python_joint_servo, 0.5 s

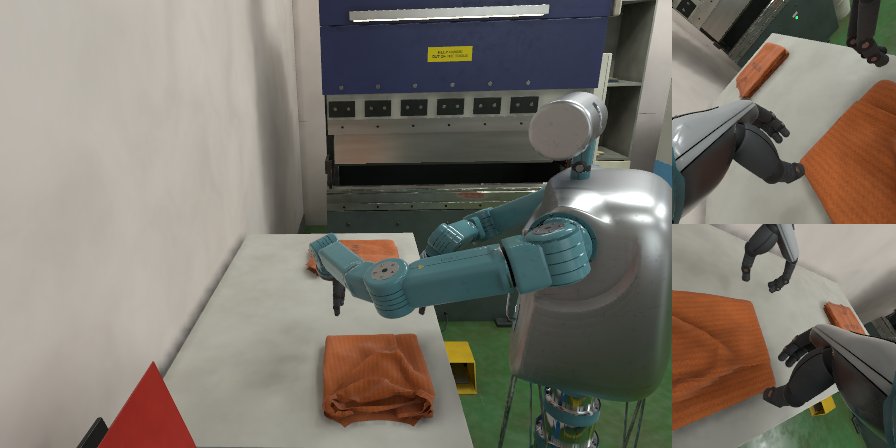R joints 63 10 -80 108 31 -107 103, 411 18 140, -11 12 -99, 95 -29 -14, 48, tips 15 15 125, 21 78 126, 4 78 125. L joints 75 22 -73 59 86 -61 -34, 593 104 136, -4 8 -100, -43 90 9, 47, tips 15 -16 124, 21 -78 125, 4 -78 125. Torso joints 354. Base. Camera -40 1113 811, 50 -80 -34, -85 -52 -3
right.servo_j([1.103, 0.168, -1.388, 1.878, 0.534, -1.864, 1.795])
right.gripper.move(0.048)
right.move_thumb(0.015, 0.015, 0.125)
right.move_index(0.021, 0.078, 0.126)
right.move_middle(0.004, 0.078, 0.125)
left.servo_j([1.302, 0.376, -1.266, 1.035, 1.498, -1.066, -0.593])
left.gripper.move(0.047)
left.move_thumb(0.015, -0.016, 0.124)
left.move_index(0.021, -0.078, 0.125)
left.move_middle(0.004, -0.078, 0.125)
torso.move(0.354)
base.move(0.000, 0.000, 0.000)

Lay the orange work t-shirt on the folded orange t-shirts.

right.servo_j([1.183, 0.147, -1.459, 1.799, 0.632, -1.928, 2.155])
right.move_thumb(0.015, 0.016, 0.125)
left.servo_j([1.322, 0.334, -1.282, 0.977, 1.467, -1.063, -0.532])
left.gripper.move(0.048)
left.move_thumb(0.016, -0.016, 0.124)
